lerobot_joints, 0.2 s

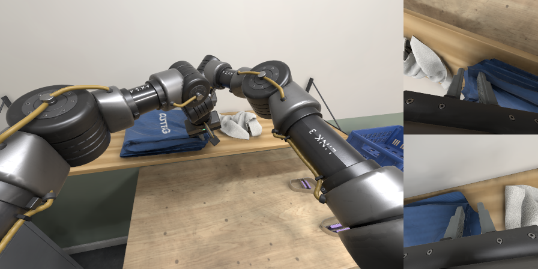R joints 108 6 -130 38 -51 18 -40, 833 -233 547, 57 -2 -82, -9 -100 -3, 26. L joints 106 -19 -93 55 -67 -4 161, 620 -197 547, 44 -32 -84, 16 95 -27, 26. Torso joints 938. Base. Head -17 34. Camera 135 -26 905, 79 -24 -56, -29 -96 0
{"right_j1.pos": 108.3, "right_j2.pos": 6.4, "right_j3.pos": -129.6, "right_j4.pos": 38.3, "right_j5.pos": -50.6, "right_j6.pos": 18.1, "right_j7.pos": -40.3, "right_grip.pos": 24, "left_j1.pos": 106.0, "left_j2.pos": -18.8, "left_j3.pos": -92.6, "left_j4.pos": 55.0, "left_j5.pos": -66.8, "left_j6.pos": -4.3, "left_j7.pos": 160.6, "left_grip.pos": 24, "t1.pos": 937.9, "forward.pos": 0.0, "left.pos": 0.0, "turn_left.pos": 0.0, "pan.pos": -17.1, "tilt.pos": 34.4}

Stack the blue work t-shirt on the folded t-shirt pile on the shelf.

{"right_j1.pos": 108.4, "right_j2.pos": 6.3, "right_j3.pos": -130.1, "right_j4.pos": 37.8, "right_j5.pos": -51.1, "right_j6.pos": 18.6, "right_j7.pos": -40.6, "right_grip.pos": 24, "left_j1.pos": 104.7, "left_j2.pos": -18.5, "left_j3.pos": -90.3, "left_j4.pos": 55.2, "left_j5.pos": -66.8, "left_j6.pos": -6.6, "left_j7.pos": 159.6, "left_grip.pos": 24, "t1.pos": 938.2, "forward.pos": 0.0, "left.pos": 0.0, "turn_left.pos": 0.0, "pan.pos": -17.0, "tilt.pos": 34.5}
